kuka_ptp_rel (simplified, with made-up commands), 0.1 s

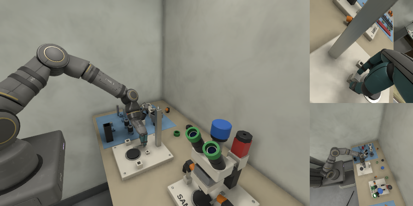R joints -51 55 -42 93 -1 53 112, 490 38 829, 2 1 -100, -3 -100 -1, 11, tips 13 23 104, 13 56 105, 6 36 56. Torso joints 551. Base. Camera 304 -458 1284, 40 80 -44, 89 -45 -1

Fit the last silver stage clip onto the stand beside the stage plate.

PTP_REL {A1 -0.40, A2 -1.26, A3 -0.57, A4 0.30, A5 -0.41, A6 0.84, A7 -0.39}
GRIP(15.4)
SET_thumb({thumb_x 0.0, thumb_y -1.1, thumb_z 0.0})
SET_index({index_x 0.0, index_y 1.1, index_z 0.0})
